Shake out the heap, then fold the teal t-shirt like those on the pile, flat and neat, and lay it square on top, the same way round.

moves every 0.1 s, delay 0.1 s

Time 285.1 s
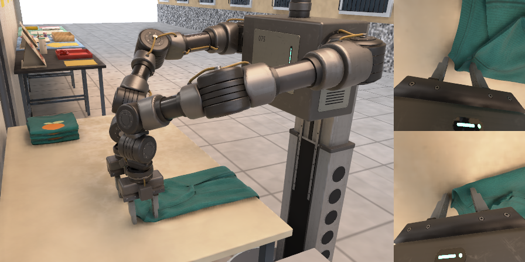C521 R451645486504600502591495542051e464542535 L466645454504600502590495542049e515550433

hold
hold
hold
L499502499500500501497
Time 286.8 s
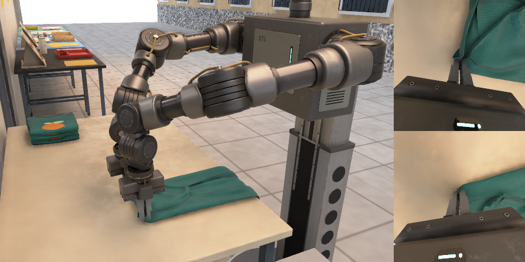C521 R451645486504600502591495542004e464542535 L466645454504600502591496541005e515550433

hold
hold
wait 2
R496500499 L496500498
R494497497 L493497497
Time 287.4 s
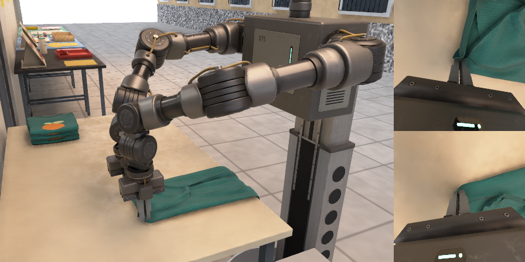C521 R450645486504600502591495542004e465542535 L466645453504600502591496542004e515550433

R492496496 L491496496
R493495497e501503498 L492495496
R495496498 L495496498
L498498499
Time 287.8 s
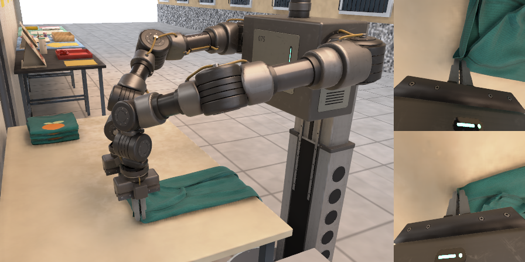C521 R448643485504600502591495542004e465543534 L463643452504600502591496542004e514548436

hold
hold
hold
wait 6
R496500498499500501500 L496500498
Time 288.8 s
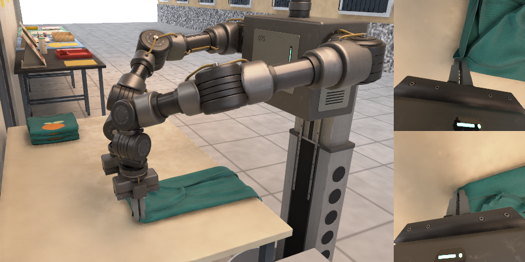C521 R447643485504600502591495542004e465543534 L463643452504600502591496542004e514548436

R492500496499500502500 L491500496499500501500
R489500496499500502500 L489500495499500502500
R489500495499500502500 L489500495499500502500
R489500495499500502500 L489500495499500502500
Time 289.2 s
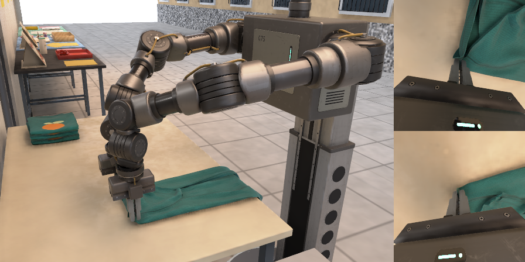C521 R444643483502600501591498542004e466543532 L459643450502600501591498542004e513549439

R490500495499500502500 L490500496499500502500
R493500497 L493500497
hold
hold
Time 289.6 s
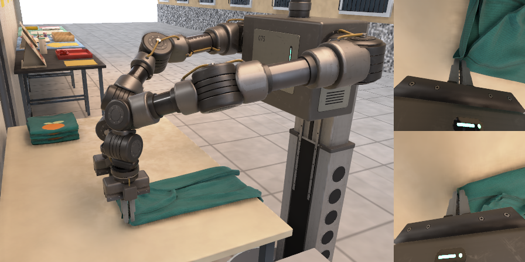C521 R441643482500600500591500542004e467544531 L456643449500600500591500542004e512550441

hold
hold
hold
hold
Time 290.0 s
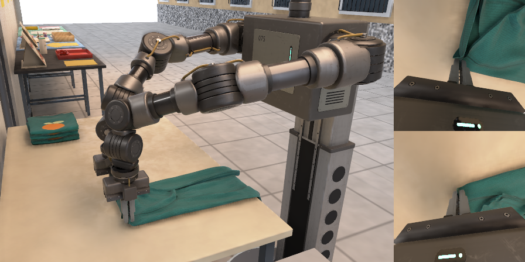C521 R441643482500600500591500542004e467544531 L456643449500600500591500542004e512549441

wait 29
R500500500500500500532
hold
hold
hold
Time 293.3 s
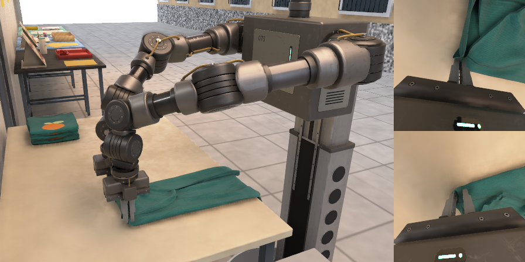C521 R441643482500600500591500542032e467544531 L456643449500600500591500542004e512549441

hold
hold
R501494501500499500500
R501484502500498500500
R501476502500498500500
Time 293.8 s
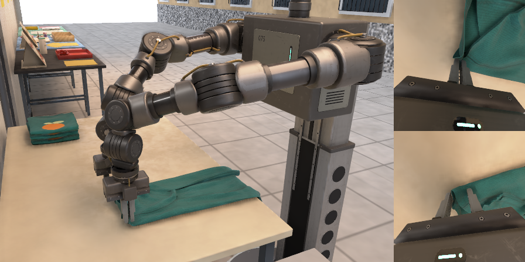C521 R441642482500600500590500543036e466542532 L456643449500600500591500542004e512550441

R502473502500498500500
R509477505500494500500
R521485510500488500500
R531492515500483500500
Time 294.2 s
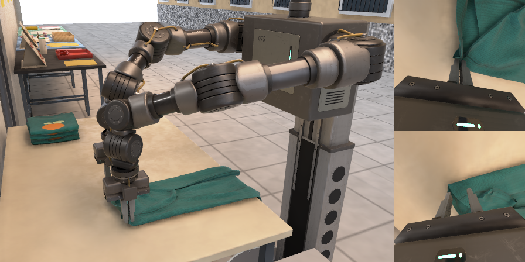C521 R443632483500600500587500548036e463534537 L456643449500600500591500542004e512550441

R535494517500481500500
R535494516500481499500
R535493515501481499500
R535494515501481499500 L500500500
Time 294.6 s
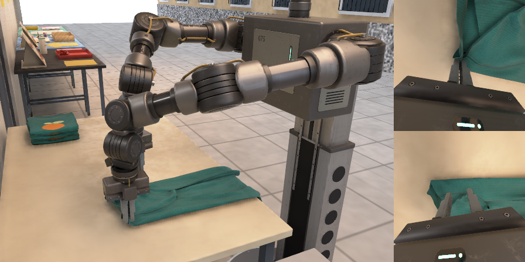C521 R457630490500600499572500569036e460528544 L456643449500600500591500542004e512550441

R535494516500481500500
R534494516500482500500
R534494516500482500500e500488504
R534494516500481499500e502487501
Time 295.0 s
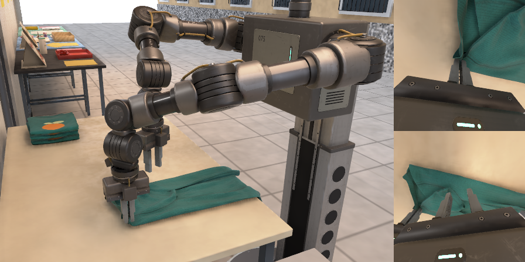C521 R471627497500600500551500586036e459523547 L456643449500600500591500542004e512550441

R535494516501481499500e503489498
R535496515501481500500
R536501512500482500500
R536505511500483500500
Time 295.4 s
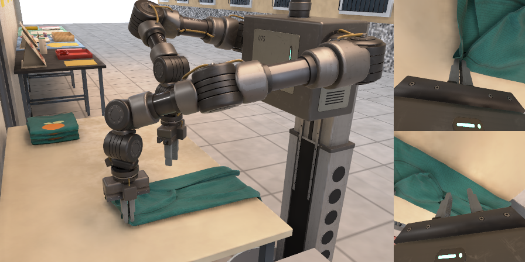C521 R485625503500600500527500596036e460520545 L456643449500600500591500542004e512549442

R536506510500483499500
R535506510500483499500
R535506510500483500500
R535506511501483500500e513504477
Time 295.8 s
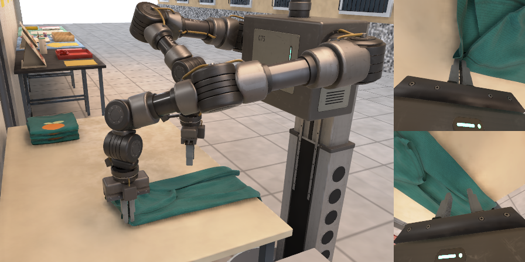C521 R500628507500600500503500600036e463523539 L456643449500600500591500542004e512549442

R535506511501483500500
R535506510500483500500
R536506510500482500500
R536506510500482500500
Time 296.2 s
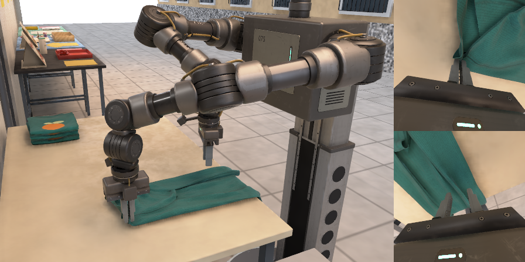C521 R514630512500600500479500598036e469526529 L456643449500600500591500542004e512550441

R536506511500483499500
R528505508500487499500e515515481
R514502504500493500500e508510490
hold
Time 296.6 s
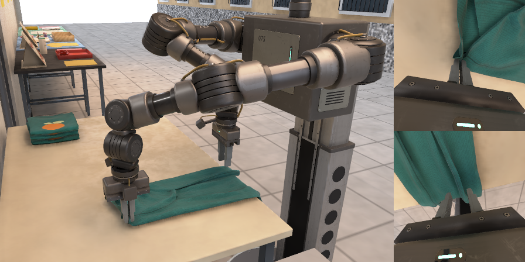C521 R527632515500600500458500591036e475531521 L456643449500600500591500542004e512549441

hold
hold
R500500500
hold
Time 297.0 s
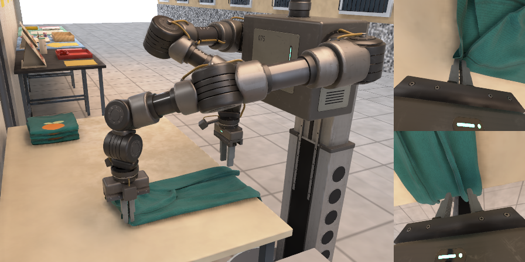C521 R527632515500600500458500591036e475531521 L456643449500600500591500542004e512549442

hold
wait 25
R502507502
R503515503500500500497e499522499
R504519504e498527500
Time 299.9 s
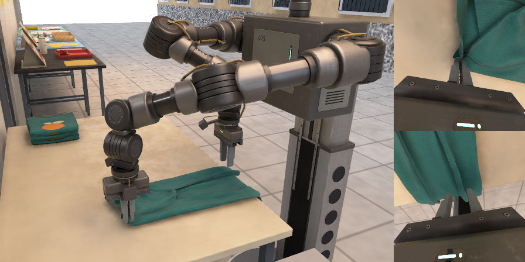C521 R527634516500600500458500591036e475535521 L456643449500600500591500542004e512550442

R503518504
R502515503
R501512501e498520504
R501510500e495520506
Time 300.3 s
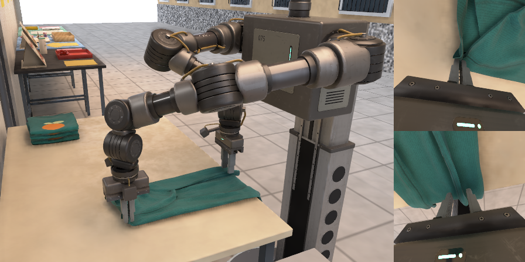C521 R528641517500600500458500591033e475543522 L456643449500600500591500542004e512549442

R500509501e497519506
R500506500e499511503
R500502500
hold
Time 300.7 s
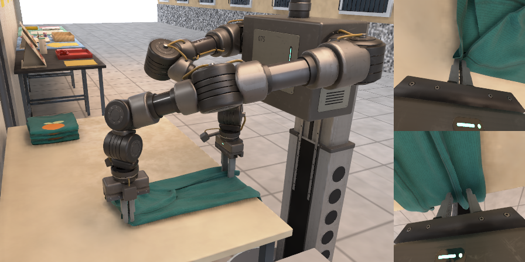C521 R528644517500600500458500591033e474548523 L456643449500600500591500542004e512549442

R500500500500500500490
R500500500500500500490
R500500500500500500490
R500500500500500500490
